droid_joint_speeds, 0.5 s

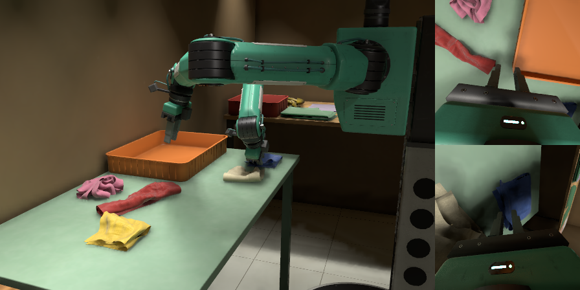R joints 88 0 -121 100 -89 103 -78, 421 -65 36, -1 -70 -71, -1 -71 70, 18. L joints 96 43 -103 102 79 -72 61, 646 212 163, 27 0 -96, -1 -100 0, 30. Torso joints 640. Base. Camera 19 1396 489, 35 -90 -26, -93 -36 -1

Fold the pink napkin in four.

[0.11, 0.29, 0.20, 0.27, -0.09, -0.28, -0.07, 0.78, -0.01, 0.00, 0.00, 0.00, -0.01, 0.01, 0.00, 0.72, 0.006, 0.000, 0.000, 0.000]
